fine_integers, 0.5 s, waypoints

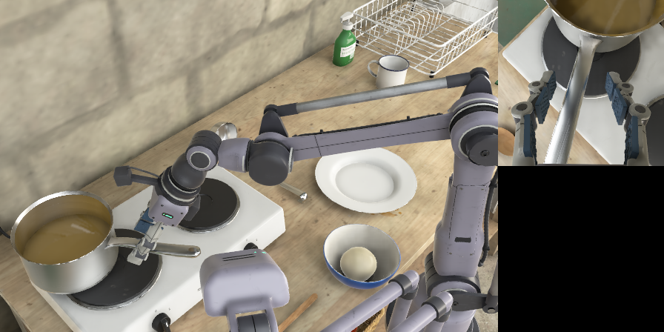R 427 319 175, 37 37 -85, 70 -71 -1, 60. Camera -146 635 905, 52 -53 -66, -72 -70 0
42744,31943,17468,-26284,-10713,-7327,6039

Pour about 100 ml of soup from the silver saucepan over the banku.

45388,33914,11631,-26318,-10725,-7275,4224
